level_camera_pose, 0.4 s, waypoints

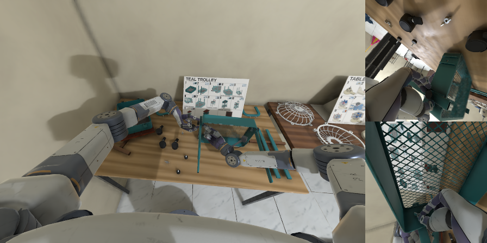R 122 534 425, -79 -44 43, 11 59 80, 0, tips 19 40 124, 19 53 126, 6 45 63, -10 43 56, -22 42 50. L 79 519 436, 99 0 -13, 11 -61 79, 26, tips 15 -26 125, 24 -67 126, 6 -67 125, -10 -40 66, -21 -39 60. Base. Head 5 49. Camera 679, 0 76 65, 100 0 0
R530634356421456543511559580000t500500500i500500500m500500500r500500500l500500500 L520630359599500487511439579026t500500500i500500500m500500500r500500500l500500500 B500500500 E500500

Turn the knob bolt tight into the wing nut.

Rt502516494i500483493m500500499 L520630359599500487511439579015t500494500i500506500m500505500
